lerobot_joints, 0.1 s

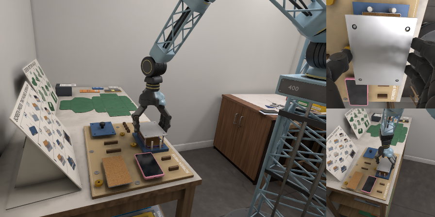R joints 20 58 -30 100 45 36 116, 551 -449 93, -2 1 -100, -97 22 2, 103, tips 0 -65 176, 30 61 178, 0 61 178, -30 61 178. Torso joints 714. Camera 1022 241 472, -58 -75 -32, -81 58 9
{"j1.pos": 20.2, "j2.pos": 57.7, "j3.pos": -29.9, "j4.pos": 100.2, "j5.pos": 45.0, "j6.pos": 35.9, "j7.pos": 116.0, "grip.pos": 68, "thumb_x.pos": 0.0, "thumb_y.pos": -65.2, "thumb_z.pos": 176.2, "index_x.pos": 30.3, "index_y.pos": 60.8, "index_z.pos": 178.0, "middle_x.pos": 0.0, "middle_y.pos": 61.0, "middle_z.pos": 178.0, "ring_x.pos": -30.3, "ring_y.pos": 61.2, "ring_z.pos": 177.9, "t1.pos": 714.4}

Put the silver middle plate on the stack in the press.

{"j1.pos": 20.7, "j2.pos": 58.8, "j3.pos": -29.2, "j4.pos": 99.8, "j5.pos": 45.5, "j6.pos": 35.1, "j7.pos": 115.7, "grip.pos": 58, "thumb_x.pos": 0.0, "thumb_y.pos": -51.7, "thumb_z.pos": 176.3, "index_x.pos": 30.3, "index_y.pos": 52.7, "index_z.pos": 178.2, "middle_x.pos": 0.0, "middle_y.pos": 53.0, "middle_z.pos": 178.1, "ring_x.pos": -30.3, "ring_y.pos": 53.2, "ring_z.pos": 178.2, "t1.pos": 714.4}
